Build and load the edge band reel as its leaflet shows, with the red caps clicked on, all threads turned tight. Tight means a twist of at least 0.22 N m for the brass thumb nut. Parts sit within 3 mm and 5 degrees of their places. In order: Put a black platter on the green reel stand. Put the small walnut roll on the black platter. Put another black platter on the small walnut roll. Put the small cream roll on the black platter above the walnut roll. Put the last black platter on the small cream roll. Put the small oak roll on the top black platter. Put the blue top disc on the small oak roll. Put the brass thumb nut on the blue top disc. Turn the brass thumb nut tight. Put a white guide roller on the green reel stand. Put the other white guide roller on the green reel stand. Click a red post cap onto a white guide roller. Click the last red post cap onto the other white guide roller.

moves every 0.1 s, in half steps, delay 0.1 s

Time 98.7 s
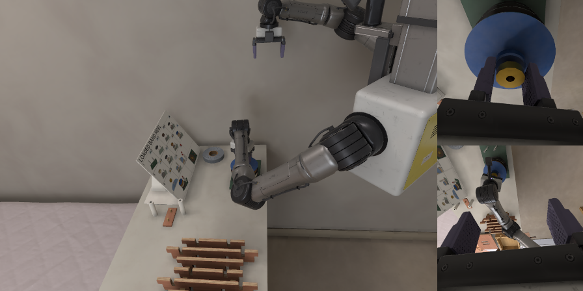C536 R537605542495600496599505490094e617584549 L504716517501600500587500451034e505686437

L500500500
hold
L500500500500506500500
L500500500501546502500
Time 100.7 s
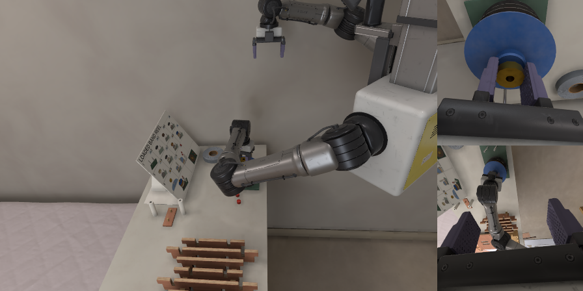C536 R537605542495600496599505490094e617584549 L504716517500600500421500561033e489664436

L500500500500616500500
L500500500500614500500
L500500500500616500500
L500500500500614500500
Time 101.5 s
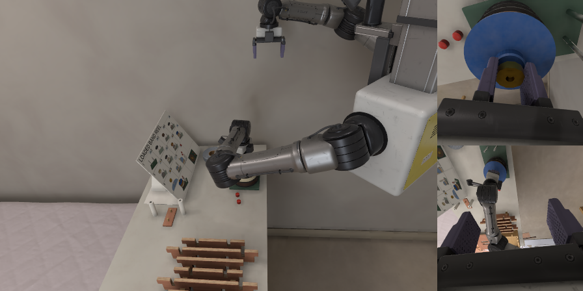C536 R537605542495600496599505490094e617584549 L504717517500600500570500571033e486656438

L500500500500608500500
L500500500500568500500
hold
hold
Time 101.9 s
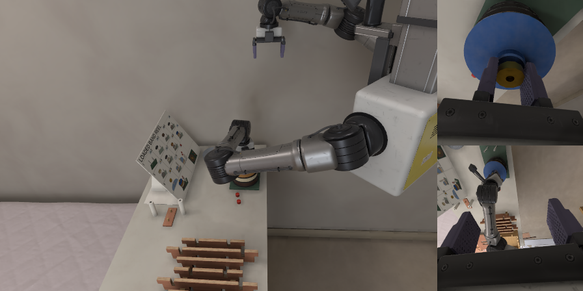C536 R537605542495600496599505490094e617584549 L504717517500600500596500527033e485653439

hold
L500500500500500500510
hold
hold
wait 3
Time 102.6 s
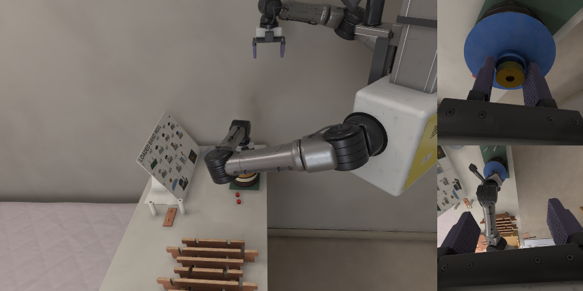C536 R537605542495600496599505490094e617584549 L504717517500600500596500527043e485653439

L500500500500474500500
L500500500500430500500
L500500500500398500500
L500500500500388500500
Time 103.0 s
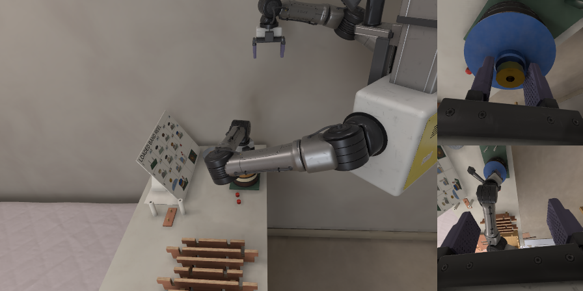C536 R537605542495600496599505490094e617584549 L504717517500600500582500557043e486656438

L500500500500386500500
L500500500500386500500e504512500
L502500499500384500500
L500500500500384500500
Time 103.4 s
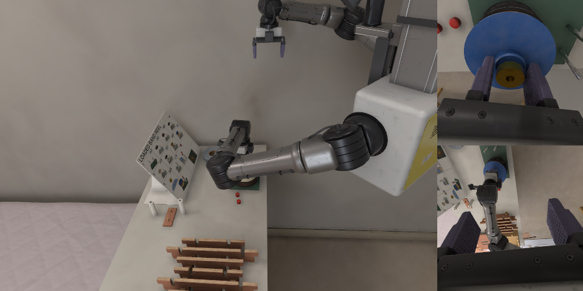C536 R537605542495600496599505490094e617584549 L504717517500600500512500599043e487659437

L500500500500386500500
L500500500500386500500
L500500500500386500500
L500502500500386500500
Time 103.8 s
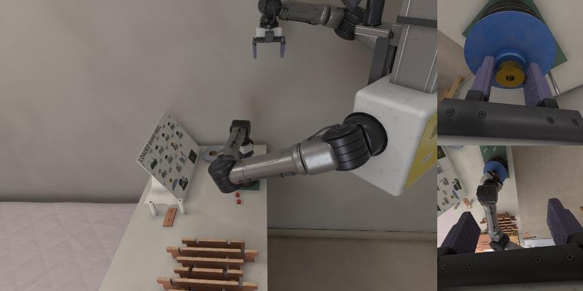C536 R537605542495600496599505490094e617584549 L504716517500600500433500575043e489664436

L500502500500386500500e509518500
L501500502500384500500
L500500500500386500500
L500500500500386500500
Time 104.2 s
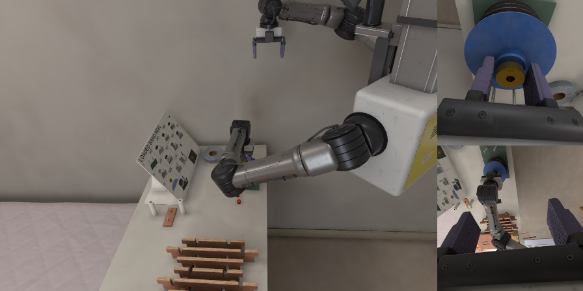C536 R537605542495600496599505490094e617584549 L504717517500600500400500499043e491668436

L500500500500386500500
L500500500500386500500e512520498
L500500500500386500500
L500500500500386500500
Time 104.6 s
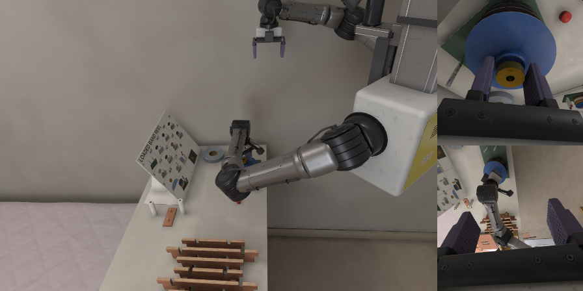C536 R537605542495600496599505490094e617584549 L504717517500600500434500425043e494673436

L500500500500384500500
L502500499500384500500
L500500500500386500500
L500500500501386502500e522526502
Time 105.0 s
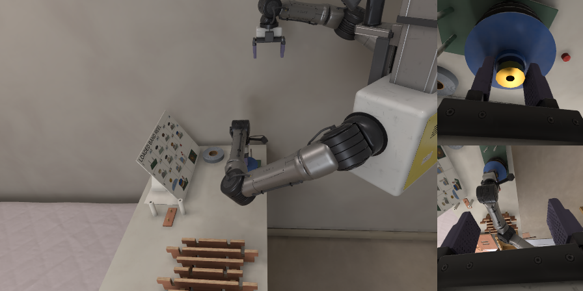C536 R537605542495600496599505490094e617584549 L504716517500600500513500401043e499680436

L500502500501386502500
L500502500500386500500
L502500499500410500500
L500500500500456500500
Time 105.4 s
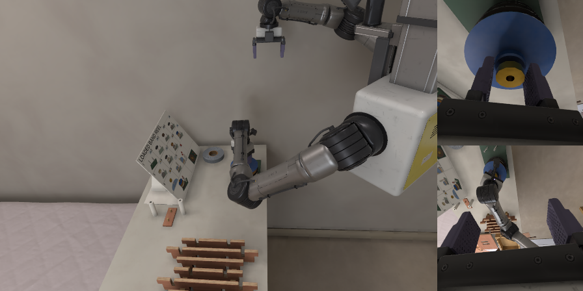C536 R537605542495600496599505490094e617584549 L504717517500600500581500442043e505686436

hold
L498500501
hold
L503500501500500500477
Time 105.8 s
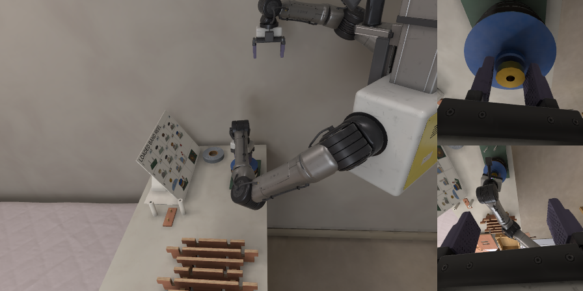C536 R537605542495600496599505490094e617584549 L504717517500600500587500451043e505686436

L500500500
hold
hold
hold
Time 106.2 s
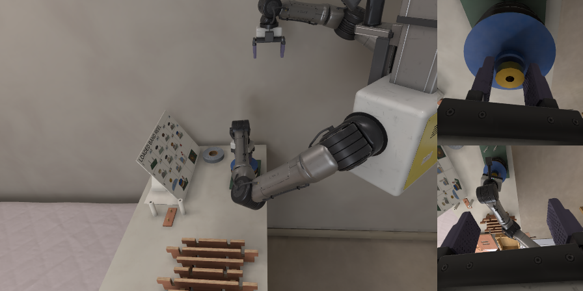C536 R537605542495600496599505490094e617584549 L504717517500600500587500451034e505686436

hold
L500500500500526500500
L500500500500572500500e475476496
L500500500500604500500
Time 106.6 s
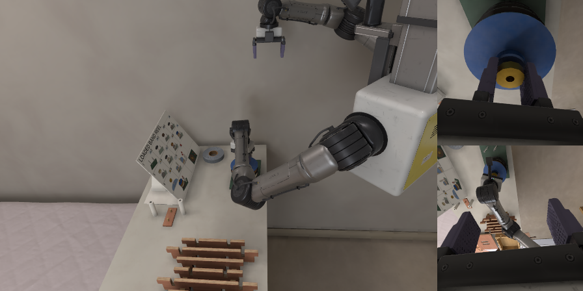C536 R537605542495600496599505490094e617584549 L504717517500600500584500446033e505686436

L500500500501612502500
L500500500501614502500
L501500502500614500500
L501500502500616500500
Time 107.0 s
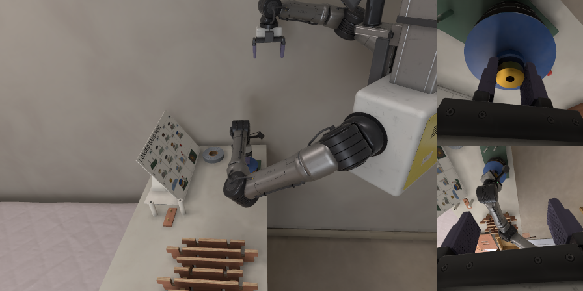C536 R537605542495600496599505490094e617584549 L504717517500600500510500400033e498678436

L501500502500616500500e477466499
L500500500500614500500
L500500500500614500500
L500500500500614500500
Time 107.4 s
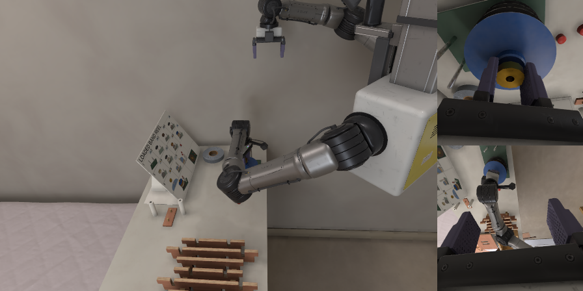C536 R537605542495600496599505490094e617584549 L504717517500600500432500427033e493671436

L501500502500616500500
L501500502500616500500
L501500502500614500500
L501498502500614500500
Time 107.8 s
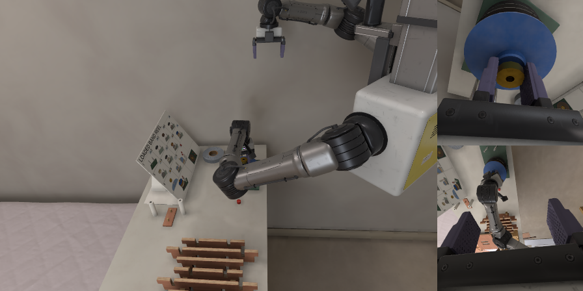C536 R537605542495600496599505490094e617584549 L504717517500600500400500503033e491667436

L501498502500616500500e486472503
L501498502500616500500
L501500502500614500500
L501498502500614500500
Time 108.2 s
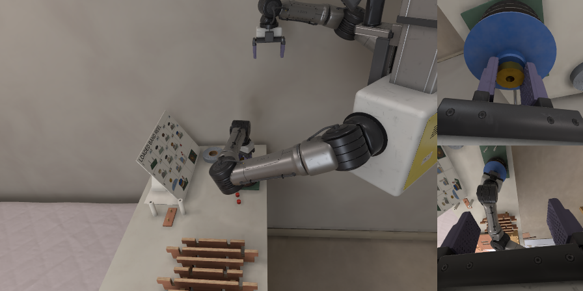C536 R537605542495600496599505490094e617584549 L504717517500600500428500569033e489663437

L501498502500616500500
L501498502500616500500
L501498502500614500500
L501498502500614500500e492476507
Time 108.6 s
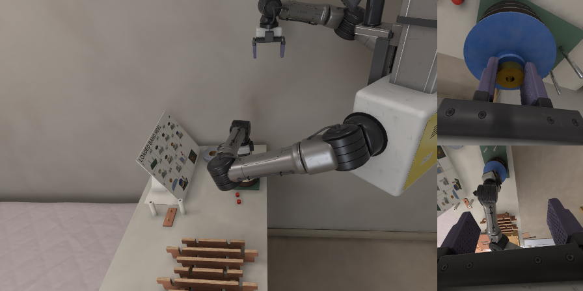C536 R537605542495600496599505490094e617584549 L504717517500600500504500600033e487659438

L501498502500616500500
L501498502500616500500
L501498502500614500500
L501498502500588500500
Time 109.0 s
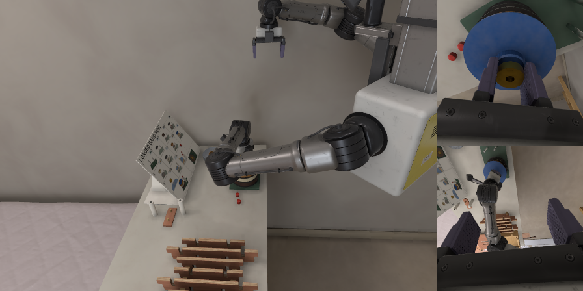C536 R537605542495600496599505490094e617584549 L504717517500600500584500554033e486654439

L501498502500544500500
hold
hold
L501498502500500500510
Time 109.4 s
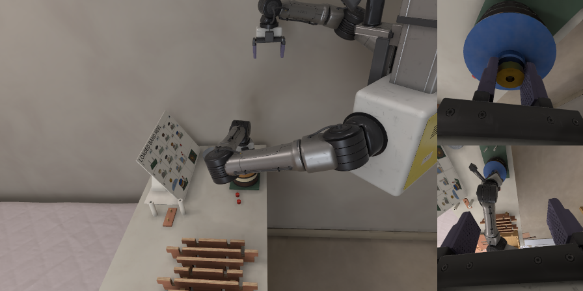C536 R537605542495600496599505490094e617584549 L504717517500600500596500527033e486654439

hold
hold
hold
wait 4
L499502498500492500500
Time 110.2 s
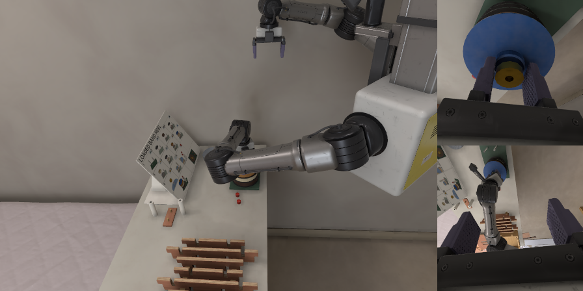C536 R537605542495600496599505490094e617584549 L504717517500600500596500527043e486653439

L499502498500452500500
L499500498500410500500
L500500500500390500500e503510498
L502500499500386500500
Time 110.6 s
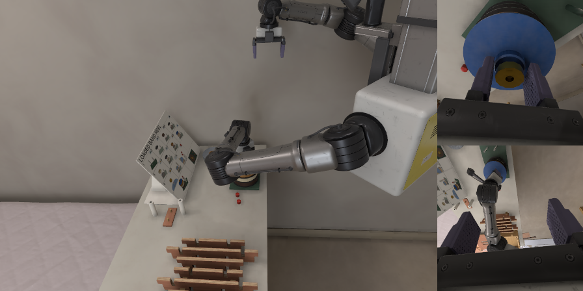C536 R537605542495600496599505490094e617584549 L504717517500600500576500565043e486656438

L500500500500384500500
L500502500500384500500
L500502500500384500500
L500500500500386500500
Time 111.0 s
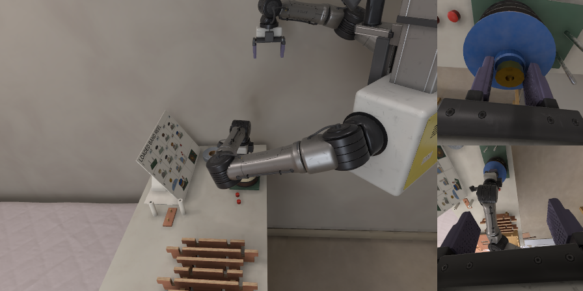C536 R537605542495600496599505490094e617584549 L504717517500600500512500599043e487658438

L500500500500386500500
L500500500500386500500e506514499
L500500500500386500500
L500498500500386500500
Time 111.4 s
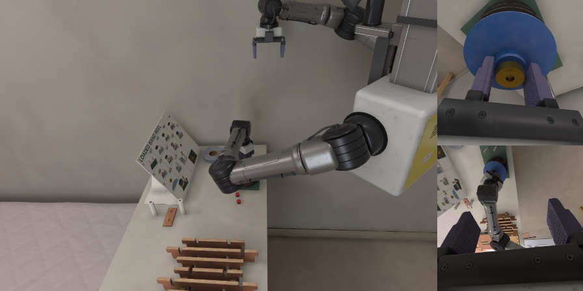C536 R537605542495600496599505490094e617584549 L504717517500600500426500568043e489663437

L502500499500384500500
L500500500500386500500
L500502500500386500500
L500500500500386500500
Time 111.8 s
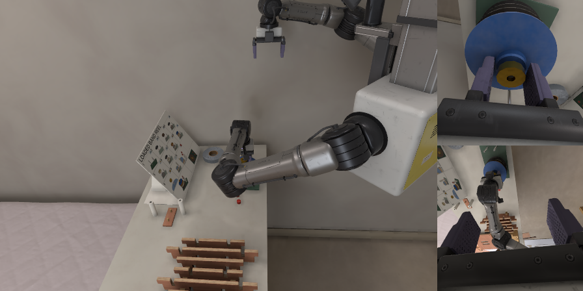C536 R537605542495600496599505490094e617584549 L504717517500600500401500489043e492669436

L500500500500384500500e511520499
L500500500500384500500
L500500500500386500500
L502502499500386500500
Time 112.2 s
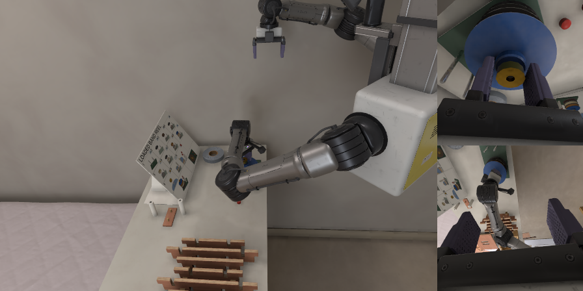C536 R537605542495600496599505490094e617584549 L504717517500600500434500425043e494672436

L500502500501386502500
L500500500501386502500
L500500500500386500500e521524500
L501500502502386499500
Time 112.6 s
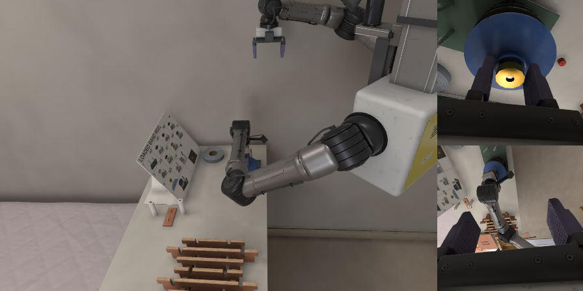C536 R537605542495600496599505490094e617584549 L504717517500600500522500403043e499680436

L498500501500386500500
L500500500500392500500
L502500499500432500500
hold
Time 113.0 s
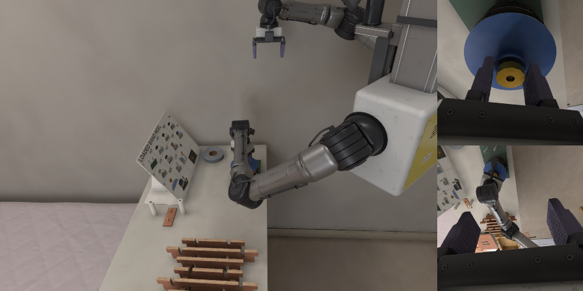C536 R537605542495600496599505490094e617584549 L504717517500600500585500448043e505686436

L498500501501496502500
L498500501
hold
L500500500500502500477
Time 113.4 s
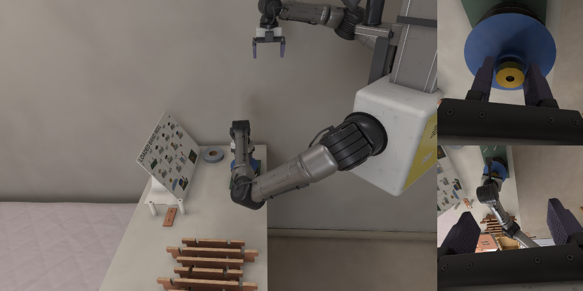C536 R537605542495600496599505490094e617584549 L504717517500600501587500451043e505686436

L500500500
hold
hold
hold
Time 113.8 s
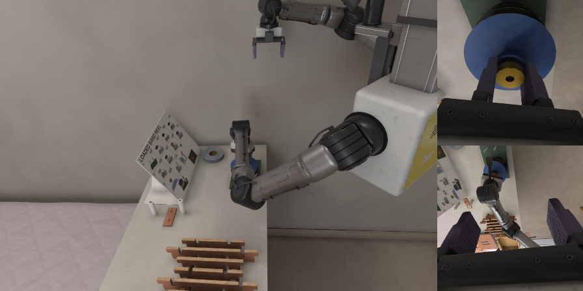C536 R537605542495600496599505490094e617584549 L504717517500600501587500451033e505686436

hold
L500500500498508501500
L500500500498546501500
L500500500498588501500e472472495
